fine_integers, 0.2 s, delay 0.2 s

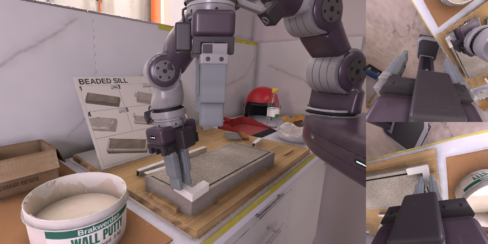R 443 -36 86, -17 2 -99, 70 71 -11, 15. L 405 84 256, 0 0 -100, 0 -100 0, 94. Base. Camera 440 421 312, 0 -98 -22, -100 0 1
44310,-3606,8642,-11358,-27489,699,1504,40529,8434,25630,31409,1,-32,9400,0,0,0

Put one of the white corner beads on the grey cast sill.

44294,-4091,7579,-10887,-27041,-1264,0,40541,8338,25654,31419,0,-15,9400,7,-3,2
